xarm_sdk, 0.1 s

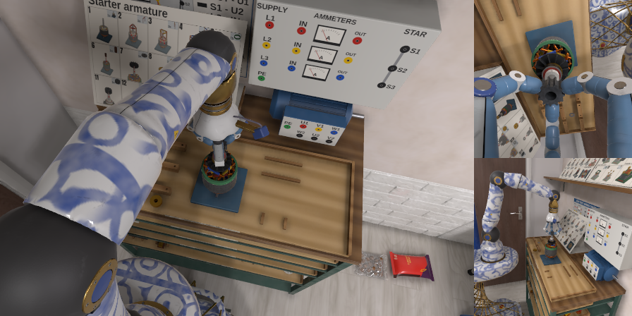R 451 -66 224, 1 -3 -100, -74 68 -3, 26, tips 0 -23 133, 18 9 132, -18 9 132. Base. Camera 120 -158 797, 48 7 -87, 22 -97 4
arm.set_servo_cartesian([451.4, -66.3, 223.7, -178.4, -1.0, -132.6])
arm.set_gripper_position(154)
arm.move_thumb(0.0, -23.1, 132.8)
arm.move_index(17.6, 9.0, 132.5)
arm.move_middle(-17.5, 9.0, 132.2)
base.move(0.0, 0.0, 0.0)

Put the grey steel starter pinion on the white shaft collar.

arm.set_servo_cartesian([451.5, -66.3, 216.5, -178.4, -1.0, -132.6])
arm.set_gripper_position(65)
arm.move_thumb(0.0, -16.9, 129.5)
arm.move_index(12.3, 3.5, 128.5)
arm.move_middle(-14.2, 5.3, 130.1)
